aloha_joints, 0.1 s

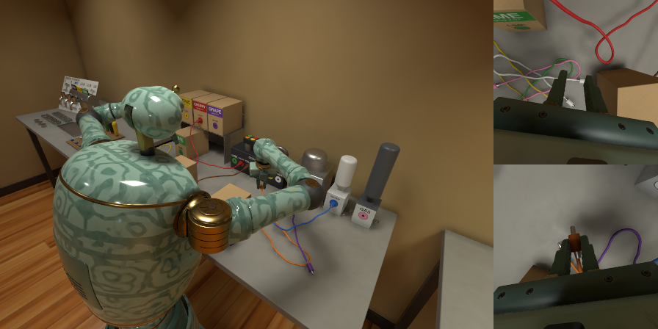R joints 98 28 -85 94 112 -102 58, 570 -91 101, 15 10 -98, 63 -78 2, 17. L joints 125 77 -99 111 128 -104 46, 496 389 198, 23 -9 -97, -34 -94 0, 28. Torso joints 220. Base. Camera -187 -542 732, 70 50 -51, 60 -80 4
[2.181, 1.346, -1.725, 1.929, 2.233, -1.809, 0.810, 0.26, 1.718, 0.483, -1.482, 1.633, 1.950, -1.776, 1.019, 0.15, 0.220, 0.000, 0.000, 0.000]

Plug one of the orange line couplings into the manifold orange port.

[2.182, 1.347, -1.725, 1.930, 2.234, -1.809, 0.810, 0.26, 1.742, 0.376, -1.519, 1.574, 1.834, -1.711, 1.304, 0.00, 0.220, 0.000, 0.000, 0.000]
